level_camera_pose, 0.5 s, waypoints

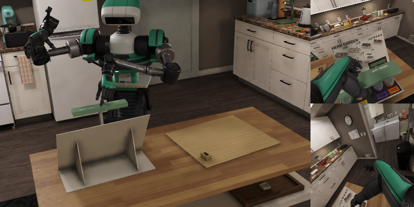R -541 441 1705, 42 53 -74, -88 2 -48, 96, tips 15 -12 123, 21 106 124, 4 106 125, -13 107 122, -28 104 102. L -309 723 1756, -38 91 -17, -37 1 93, 45, tips 15 -6 124, 15 -88 125, 6 -44 74, -10 -40 66, -21 -39 59. Base. Camera 983, -2 39 92, 100 4 0
R365610676542553426412502452096t500500500i500500500m500500500r500500500l500500500 L423681689462591483463501593045t500500500i500500500m500500500r500500500l500500500 B500500500

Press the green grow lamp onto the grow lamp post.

L437668709462591483463501593045i500501500l499500500
